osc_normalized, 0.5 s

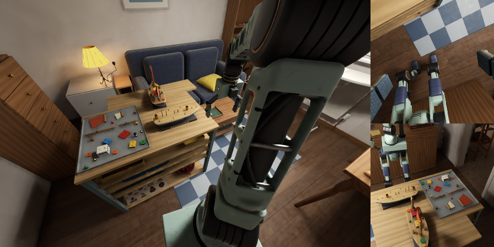R 425 -199 1109, 0 0 -100, 0 -100 0, 138. Base. Head -16 45. Camera -2 113 1533, 68 -19 -71, -27 -96 0

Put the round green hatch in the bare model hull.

[0.000, 0.000, 0.000, 0.000, 0.000, 0.000, -1.00, 0.270, 0.037, 0.056, 0.000, 0.000]
